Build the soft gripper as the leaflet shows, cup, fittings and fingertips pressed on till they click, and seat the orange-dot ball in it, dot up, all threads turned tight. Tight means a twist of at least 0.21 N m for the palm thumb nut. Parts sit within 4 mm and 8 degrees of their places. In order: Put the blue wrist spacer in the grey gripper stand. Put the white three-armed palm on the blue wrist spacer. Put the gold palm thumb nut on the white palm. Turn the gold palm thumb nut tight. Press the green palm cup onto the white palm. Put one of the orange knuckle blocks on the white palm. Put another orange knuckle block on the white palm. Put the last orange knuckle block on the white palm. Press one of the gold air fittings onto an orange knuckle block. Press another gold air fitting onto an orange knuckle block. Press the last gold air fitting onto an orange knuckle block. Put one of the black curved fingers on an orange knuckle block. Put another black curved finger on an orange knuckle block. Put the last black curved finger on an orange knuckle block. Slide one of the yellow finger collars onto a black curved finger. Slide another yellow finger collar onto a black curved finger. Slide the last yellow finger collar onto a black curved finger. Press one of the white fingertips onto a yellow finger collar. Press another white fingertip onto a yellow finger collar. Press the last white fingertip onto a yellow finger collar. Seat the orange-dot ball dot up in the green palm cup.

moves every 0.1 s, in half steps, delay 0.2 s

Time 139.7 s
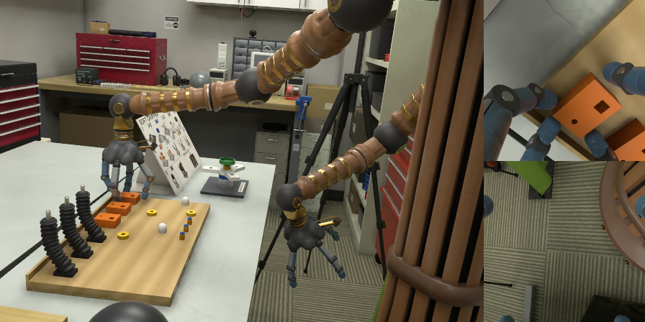C516 R572670568542585530434552446195t500390679i609500679m500609679r391500679e627569592 L412628581500600500600500491069t500569679i524500679m500480678r451500679e513533565

Lt500498499i495500497m500503498r503500499
Lt500493498i487501492m500513493r511501495
L502498499t500486497i479501487m500521488r519501491
Lt500483496i477500486m500522487r522500490
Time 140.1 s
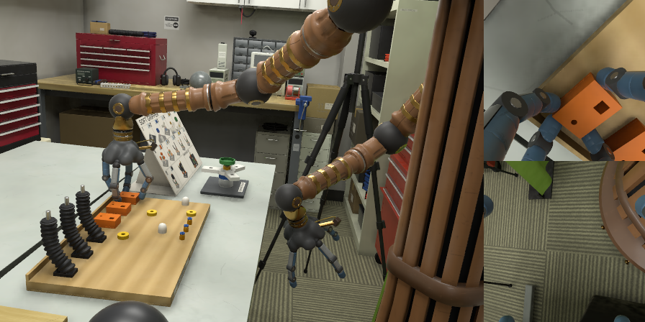C516 R572670568542585530434552446195t500390679i609500679m500609679r391500679e627569592 L412628581500600500600500491058t500561679i519499680m500483679r457499680e513533565

L502494499m500520488
L502488499r521499492
L504482499
L504480499r521500492e498488507
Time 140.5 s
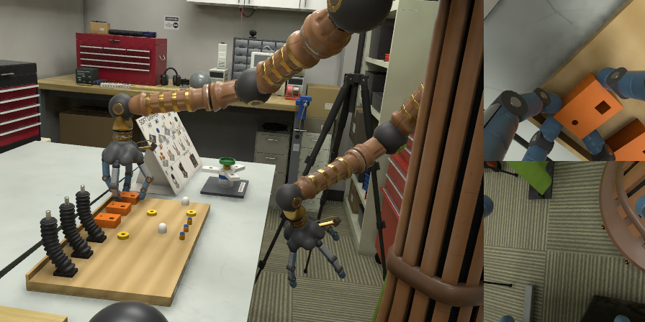C516 R572670568542585530434552446195t500390679i609500679m500609679r391500679e627569592 L412628581500600500600500491056t500561679i518500679m500485678r458500678e513533565

L502476499
L502468501
L506458500500502500500
L509446504500504500500
